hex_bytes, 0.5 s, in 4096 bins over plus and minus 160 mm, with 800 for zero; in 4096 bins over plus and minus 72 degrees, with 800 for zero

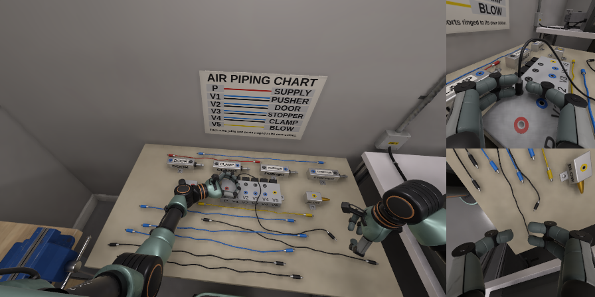R 379 596 180, 0 100 1, 50 -1 87, 21, tips 0 -19 129, 12 18 130, -12 18 130. L 62 707 436, 90 20 40, 40 0 -91, 13, tips 0 16 129, 12 -12 129, -12 -15 130. Base. Camera 763, 0 75 66, 100 0 0

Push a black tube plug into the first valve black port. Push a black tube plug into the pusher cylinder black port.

800800800800800800D60800800800800800800800800800834800773800800800D028007FD7F68007FD8028007EB7F6800800800
